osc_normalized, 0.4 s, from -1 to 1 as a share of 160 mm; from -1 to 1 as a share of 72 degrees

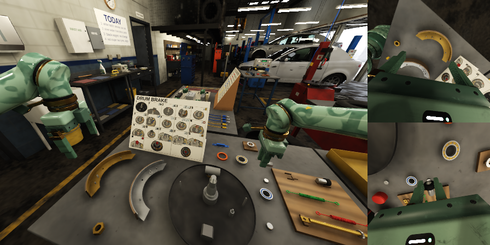R 582 -194 966, 0 -2 -100, 100 -3 0, 25. L 399 421 1085, 1 0 -100, 94 35 1, 110. Base. Head 14 31. Camera 175 23 1344, 83 21 -51, 25 -97 0

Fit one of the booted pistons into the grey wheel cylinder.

[-0.160, 0.627, 0.112, 0.000, 0.000, 0.000, 0.69, 0.000, 0.000, 0.000, 0.000, 0.000, 0.000, -1.00, 0.000, 0.000, 0.000, 0.000, 0.000]
